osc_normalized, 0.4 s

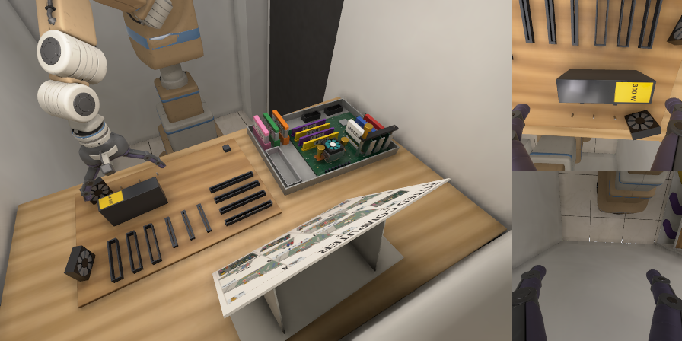R 405 -243 380, 0 0 -100, 0 100 0, 126, tips 0 -74 146, 0 74 147. L 252 682 126, 0 -1 -100, 99 10 0, 126, tips 0 91 136, 0 -90 136. Base. Camera 117 1165 602, -26 -59 -76, -90 44 -3

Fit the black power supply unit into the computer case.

[0.000, 0.000, 0.000, 0.000, 0.000, 0.000, -1.00, 0.000, 0.000, 0.000, 0.000, 0.000, 0.000, 0.079, 0.026, -0.055, 0.005, 0.007, -0.073, -1.00, 0.000, 0.000, 0.000, 0.000, 0.000, 0.000, 0.000, 0.000, 0.000]
